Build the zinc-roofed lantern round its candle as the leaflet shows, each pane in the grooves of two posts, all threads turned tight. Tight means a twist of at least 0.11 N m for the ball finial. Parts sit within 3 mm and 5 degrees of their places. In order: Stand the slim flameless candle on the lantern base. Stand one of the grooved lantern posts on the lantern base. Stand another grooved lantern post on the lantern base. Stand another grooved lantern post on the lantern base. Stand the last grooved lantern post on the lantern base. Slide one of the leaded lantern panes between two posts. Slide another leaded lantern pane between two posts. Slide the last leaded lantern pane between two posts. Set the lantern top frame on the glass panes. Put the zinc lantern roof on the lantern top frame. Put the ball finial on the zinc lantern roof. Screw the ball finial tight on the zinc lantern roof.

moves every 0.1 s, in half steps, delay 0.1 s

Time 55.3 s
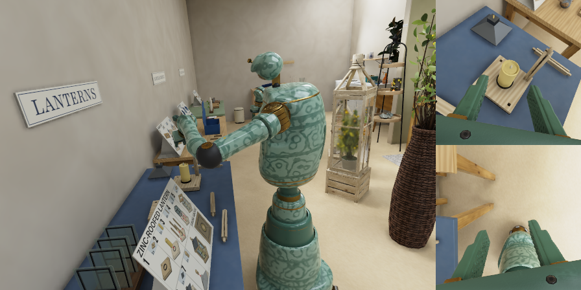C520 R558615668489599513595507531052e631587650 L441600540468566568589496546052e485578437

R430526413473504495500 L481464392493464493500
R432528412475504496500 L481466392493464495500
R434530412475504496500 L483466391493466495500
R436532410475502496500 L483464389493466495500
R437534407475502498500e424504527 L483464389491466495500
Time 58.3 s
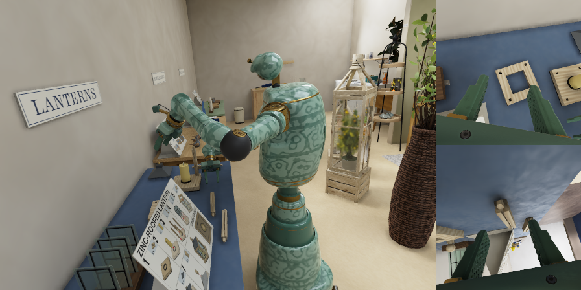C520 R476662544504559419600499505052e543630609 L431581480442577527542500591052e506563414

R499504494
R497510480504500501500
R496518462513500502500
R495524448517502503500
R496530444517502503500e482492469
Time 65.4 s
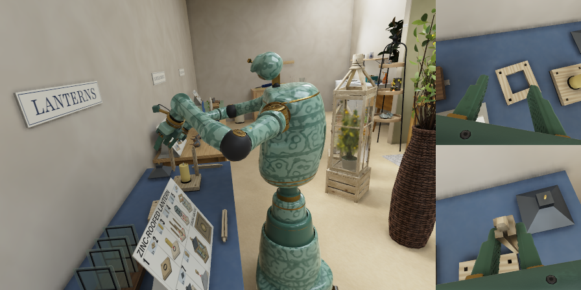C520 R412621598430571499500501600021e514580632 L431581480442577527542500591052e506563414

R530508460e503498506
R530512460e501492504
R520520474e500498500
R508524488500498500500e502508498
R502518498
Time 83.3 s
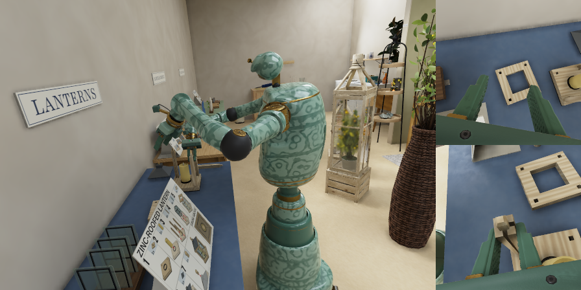C520 R450632557500570429400500501021e514585629 L431581480442577527542500591052e506563414

hold
hold
R502498500
hold
hold
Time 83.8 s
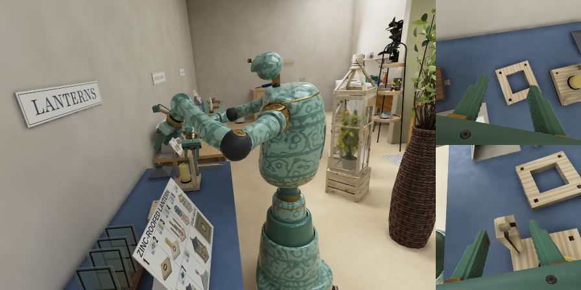C520 R450632557500570429400500501052e514585629 L431581480442577527542500591052e506563414

hold
hold
R502478510
R501454520
R503428532500502500500
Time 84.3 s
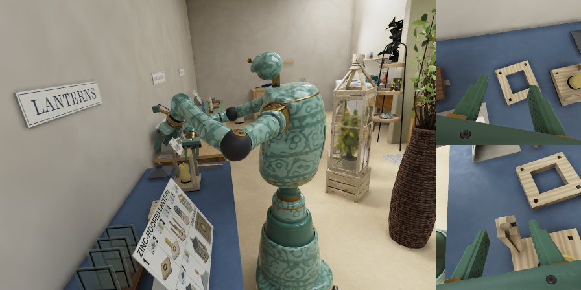C520 R450629558500570429400500501052e514584630 L431581480442577527542500591052e506563414

R506418537499504496500
R518442535500516490500
R531480527499526482500
R538506522498532478500
R538514520496532478500
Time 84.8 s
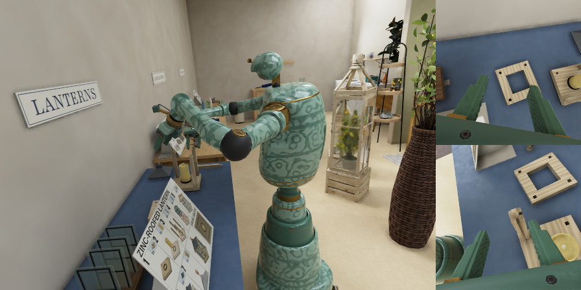C520 R454616567496571429402509515052e518577640 L431581480442577527542500591052e506563414

R538516518496532478500
R538516518498532478500
R535516516498534478500
R533518517496532478500
R527516516494532479500
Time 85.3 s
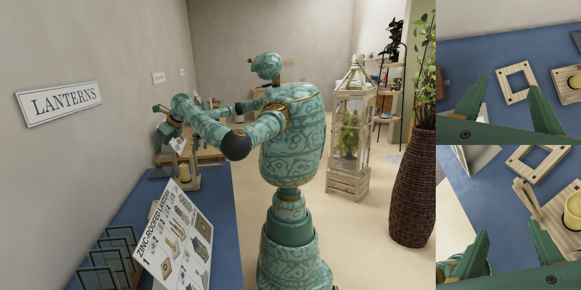C520 R464621571489571430414528543052e528581650 L431581480442577527542500591052e506563414

R525516516492532479500
R521516515492532479500
R517516513490532477500
R513516514490532477500
R511516514488530478500
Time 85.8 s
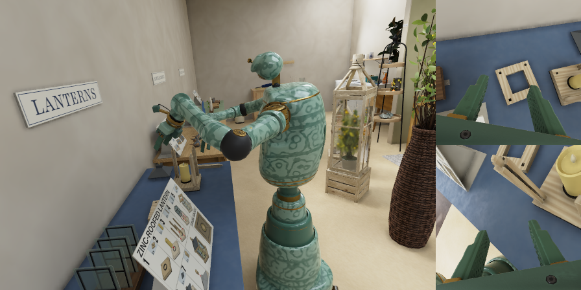C520 R469625575482569430437547562052e536584656 L431581480442577527542500591052e506563414

R506514513488530480500
R504516511486532480500
R502516510486532480500
R502516512486530480500
R500514514486530480500
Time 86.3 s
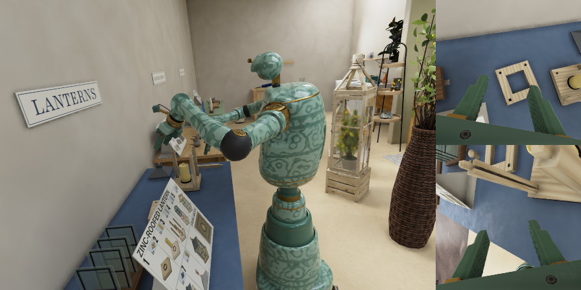C520 R470629578475565428467564570052e543588659 L431581480442577527542500591052e506563414

R500514512486530480500
R500516512486532480500
R502516512486532480500
R502516514487530482500
R500516514487530482500
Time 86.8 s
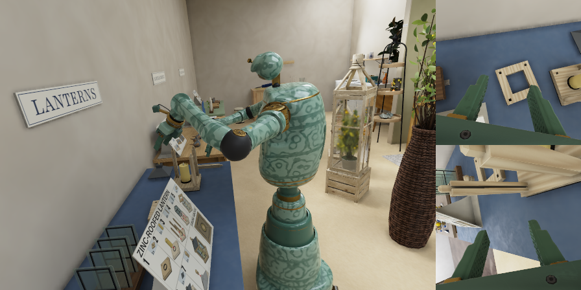C520 R470633582466562429500575566052e548591660 L431581480442577527542500591052e506563414

R500516514486532480500
R500516512486532480500
R500516512486532480500
R500516514486530480500
R502516514486530480500
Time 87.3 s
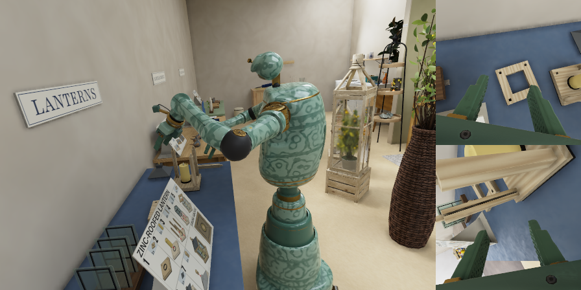C520 R470638585457560433531580552052e553594661 L431581480442577527542500591052e506563414

R502516514486532480500
R500516514486532480500
R500516514484532480500
R500516514486530480500
R502516514486530480500
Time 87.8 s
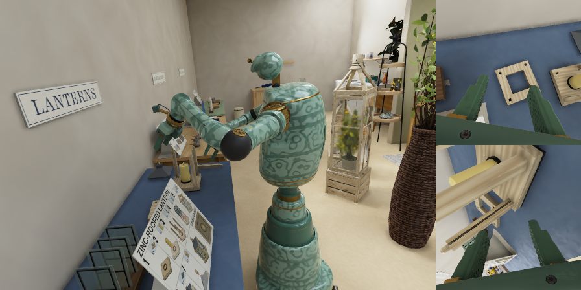C520 R470642589450561438558577529052e557596662 L431581480442577527542500591052e506563414

R502518514486532480500
R503518516486532480500
R503518516486532480500e510506500
R500516514486530480500
R500514512489526484500
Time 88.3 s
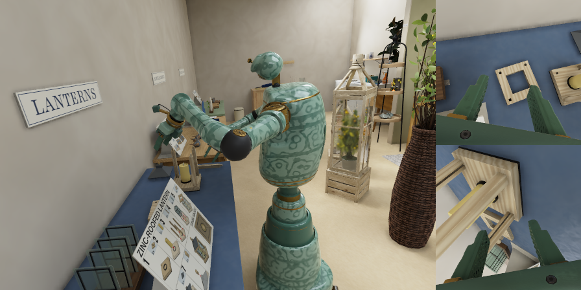C520 R471647593445563445575566501052e560599662 L431581480442577527542500591052e506563414

R502512510489524486500
R504512510492520487500
R501508508492516489500
R501506506497510492500
R500502502
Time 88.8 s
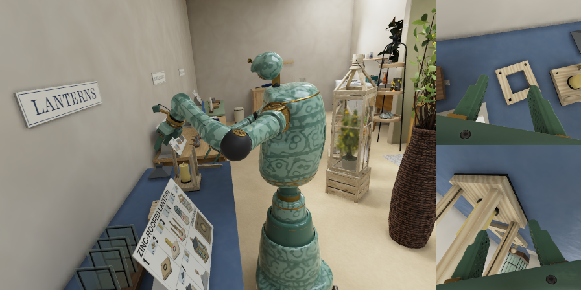C520 R471650595443566450581556481052e562601661 L431581480442577527542500591052e506563414

hold
hold
B501502497
B503506487
B507513472
B511519457
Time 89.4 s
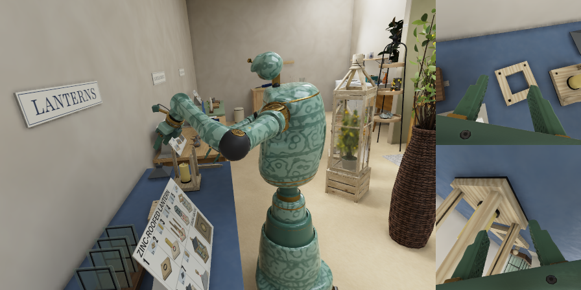C520 R471650596443566452581555480052e563601660 L430580482442577528544501590052e504563414

B515525445
B518529435
B520532428
B521533425
B521534425
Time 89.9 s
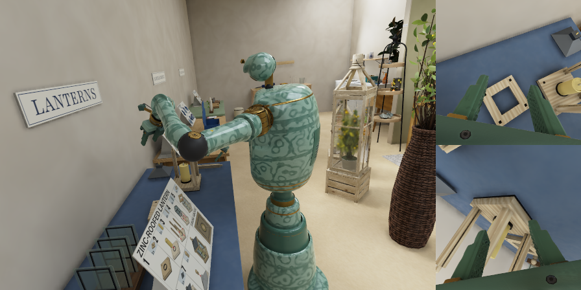C520 R474650607434566465575555464052e577601650 L410581503449577539561500579052e469563421

B520533428
B518530434
B515525444
B512520456
B508513470
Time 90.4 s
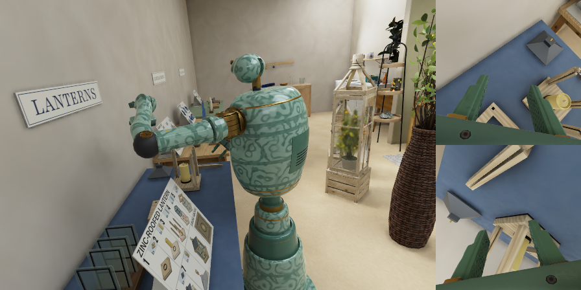C520 R481650618427566482564555446052e592601635 L393581533460577550579500562052e431563440

B504507485
hold
hold
hold
hold
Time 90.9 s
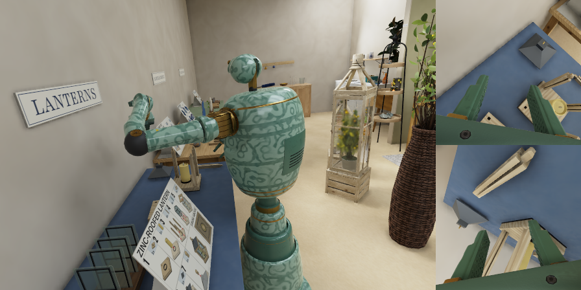C520 R483650620426566486561555443052e594601631 L391581540463577552582500557052e423563445

R503502500496506501500
R507504502490510500500
R511508504484516500500
R514512507480522501500
R515514508478526502500
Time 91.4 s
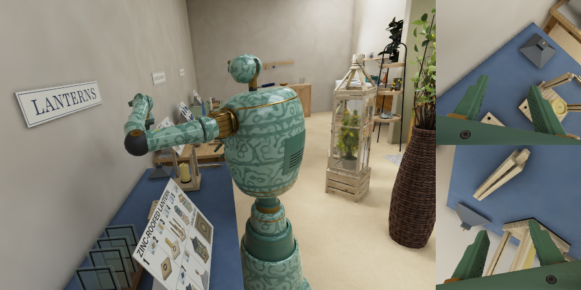C520 R484651621425565487557551436052e596602630 L391581540463577552582500557052e423563445

R515514508477526504500
R515514506476526502500
R516514507476528502500
R515514508477528501500
R515514508477526501500
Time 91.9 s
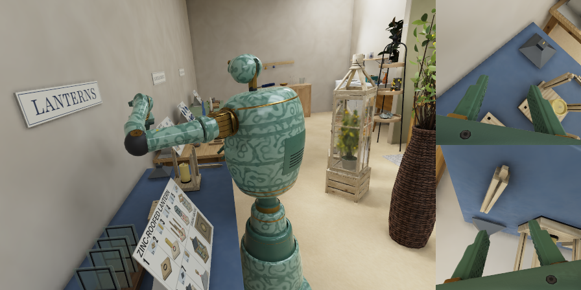C520 R488655623422562492538536415052e602607625 L391581540463577552582500557052e423563445

R514514507477526504500
R515514506477526504500
R516514507477526501500e517528468
R515514508477526501500e516534460
R514514507478526502500e514536454
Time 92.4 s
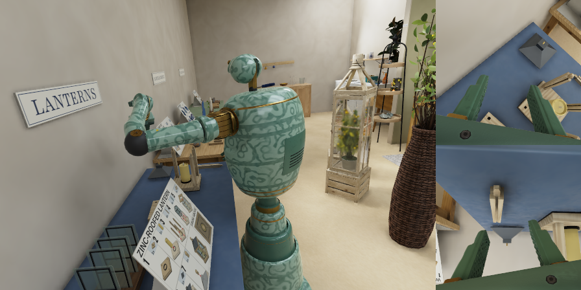C520 R492659625420560498515517403052e606612619 L391581540463577552582500557052e423563445

R514512507480524501500e513534456
R512510505484518500500e508528462
R508508504488514502500e505520472
Re503510485
hold
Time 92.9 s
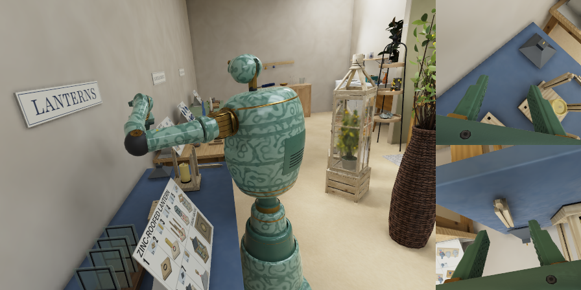C520 R495662627419559503496501400052e609620609 L391581540463577552582500557052e423563445

hold
hold
R484506503501500494500e478516495
R467516507500500487500e452528493
R449524511499500483500
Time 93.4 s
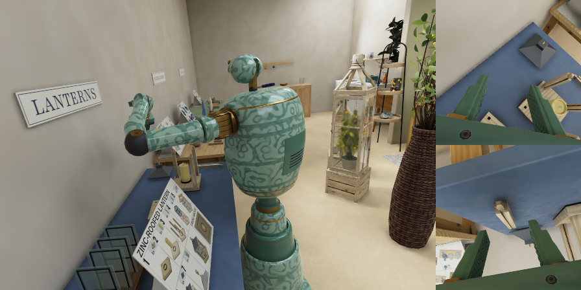C520 R493663627420561504495500400052e607621608 L391581540463577552582500558052e423563445

R442528512499502480500
R448532509499502483500
R461536506500500490500
R473534505501500494500
R483528501
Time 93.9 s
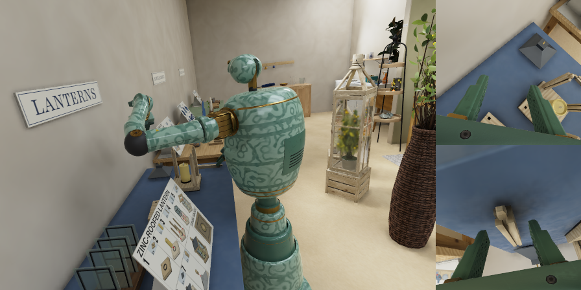C520 R480672629429570503495500400052e589627609 L391581540463577552582500558052e423563445

R492516499
hold
hold
R501498502500500500460
R501498502500500500460
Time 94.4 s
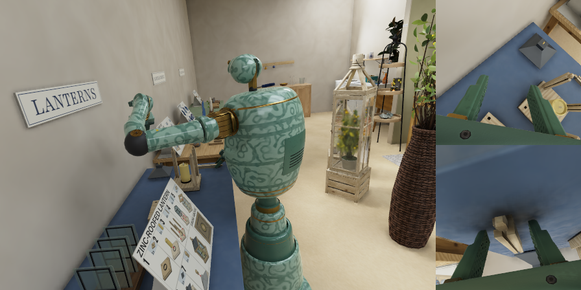C520 R479675629430571504495500400052e586628608 L391581540463577552582500557052e423563445

R500498500500500500460
R500500500500500500479
hold
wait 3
R502478499
R502452499
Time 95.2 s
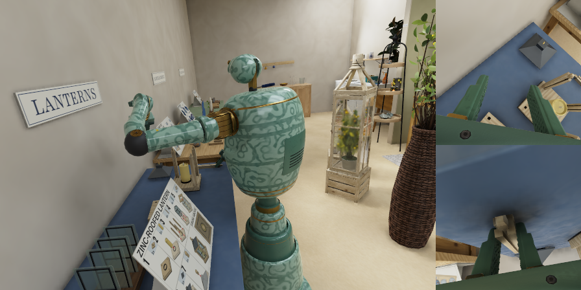C520 R479675630429571504495500400021e586628608 L391581540463577552582500557052e423563445

R499424498503494500500e507476530
R495410497508488501500e505468540
R489402493516480500500e497462547
R488402489518474500500e491460549
R487402490521468501500e487456550
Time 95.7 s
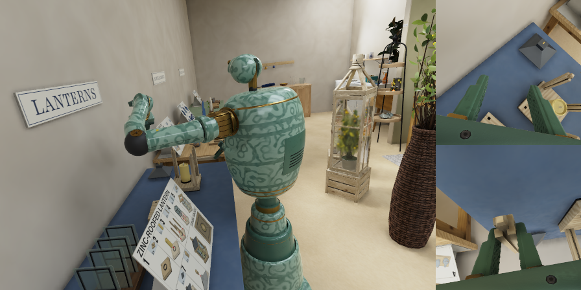C520 R478656629430571503502506400021e587622616 L391581540463577552582500557052e423563445

R487406490523468499500e484452547
R487406490523468499500
R488406489523468499500
R487406487521468501500
R487404490521468501500
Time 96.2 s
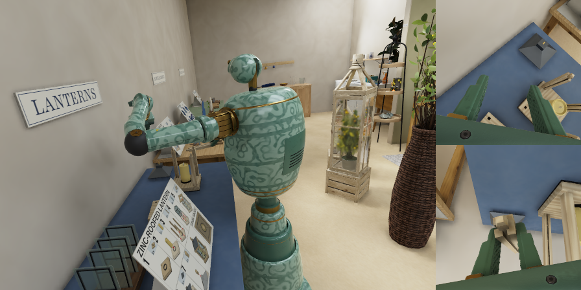C520 R474632626430571497530526408021e582609628 L391581540463577552582500558052e423562445

R487406490523468499500
R487406490523468499500
R487410487521470501500
R488416489520472502500
R491434492516478500500
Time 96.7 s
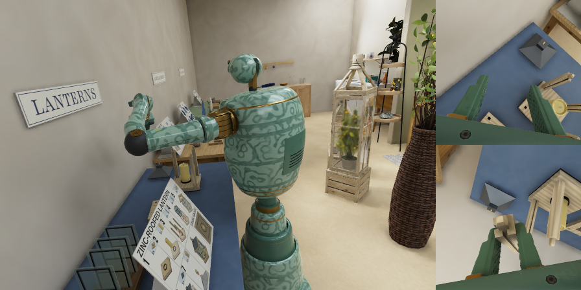C520 R471608624432573492554542427021e574595636 L391581540463577552582500558052e423562445

R496454495510484500500
R499476498506492501500
hold
hold
hold
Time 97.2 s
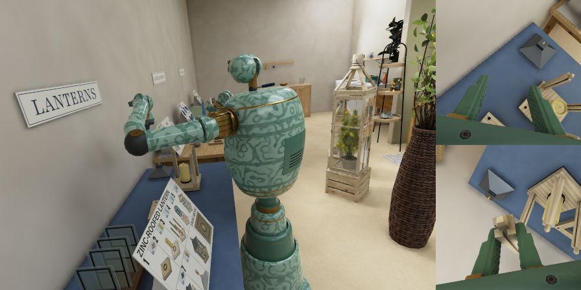C520 R469597623433574490562548439021e570588639 L391581540463577552582500557052e423562445

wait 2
R502498499 B501498505
B503493516
B505488528
B507484539
B509479550
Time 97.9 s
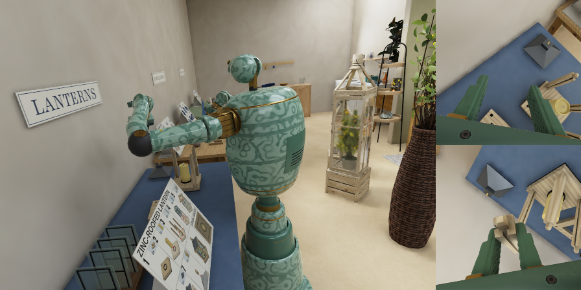C520 R464597622434573486566548442021e566588642 L391581535460577550578500562052e427562442

B511475560
R500500500 B512472568
B514470573
B515468578
B515467580
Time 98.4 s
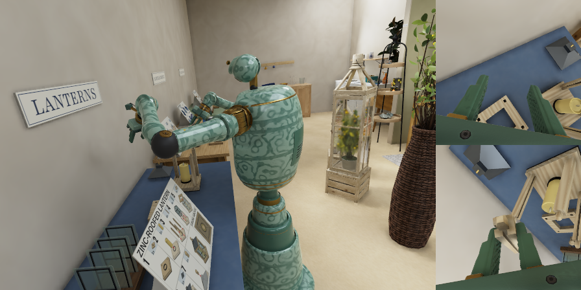C520 R446597614439573471577548459021e541588657 L395581513450577539562500579052e450562432

B515467581
B515467580
B515468577
B514470571
B512473565
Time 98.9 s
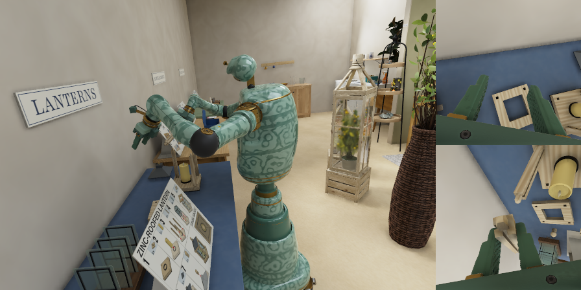C520 R426597600450573455586548483021e505588668 L406581488440577523537500593052e482562426

B510477557
B508481547
B506485535
B504490524
B503495512
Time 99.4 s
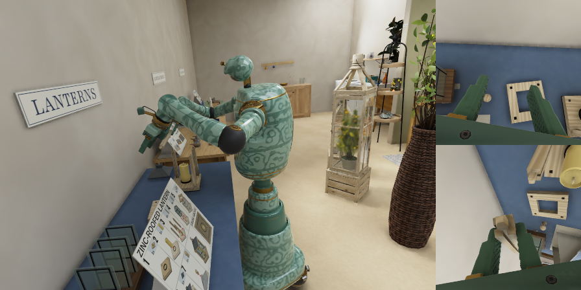C520 R416597589458574447588548498021e480588669 L416581475437577513520500598052e504562427

hold
hold
hold
hold
hold
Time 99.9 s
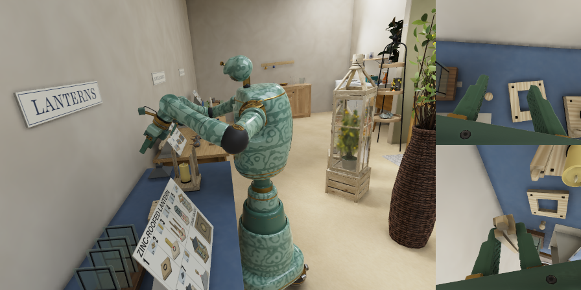C520 R416597588459573446588548499021e477588669 L417581474437577512519500598052e506562428

hold
R500502496502492506500
R499504492503486512500
R499504490505482514500
R499504488505482514500
R497506486505478518500
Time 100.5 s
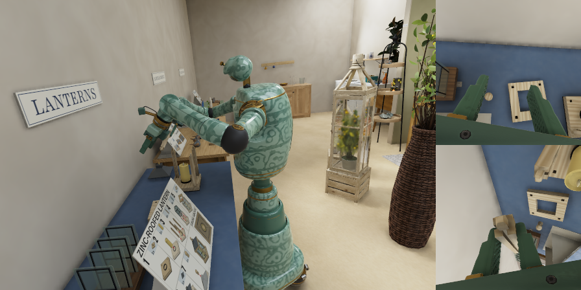C520 R415598586459572444584554507021e477589669 L417581474437577512519500598052e506562428

R497508484506474521500
R497508484508472523500
R497510484508472525500
R497510482506472525500
R499510482506470523500
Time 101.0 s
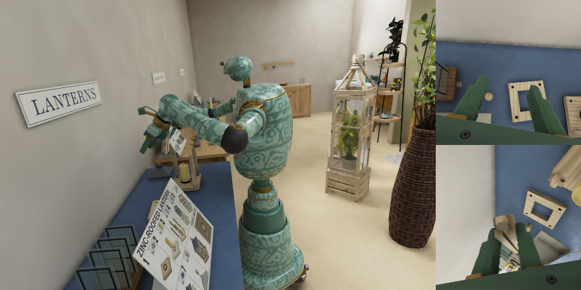C520 R414601582459568439568567529021e478590668 L417581474437577512519500598052e506562428

R497508482508470523500
R497508482508472525500
R497508484506472525500
R499510484506470523500
R499510484508470523500
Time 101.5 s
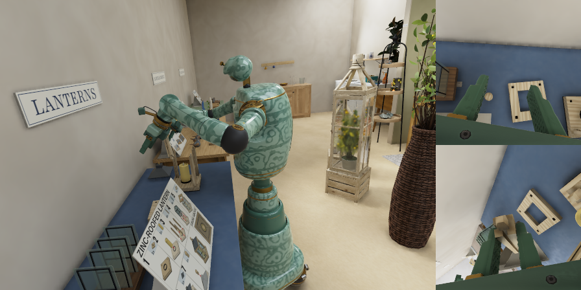C520 R413603577462564433542576549021e477592667 L417581474437577512519500598052e506562428

R497508482508472525500
R497510482506472525500
R499510482506472523500
R499510484508472523500
R499508484508470525500
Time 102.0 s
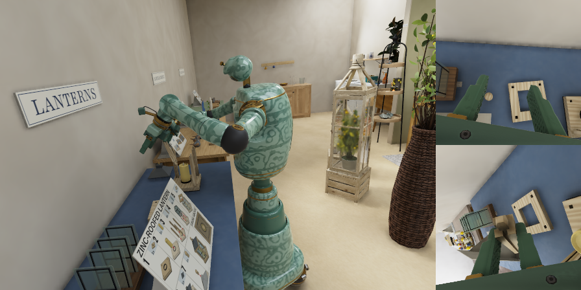C520 R413606573468561428511578561021e476593665 L417581474437577512519500598052e506562428

R499510484508470523500
R499510484506470523500
R499510484506472525500
R499510484508472525500
R499510484508472523500
